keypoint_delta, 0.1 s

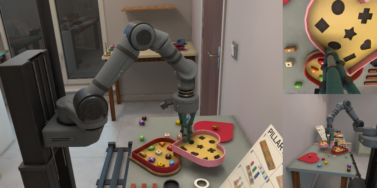R 152 611 974, 1 100 0, 66 0 -75, 8. Base. Camera 696, -2 38 92, 100 6 0

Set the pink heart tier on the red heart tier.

R446495514503499494492499506 B500500500
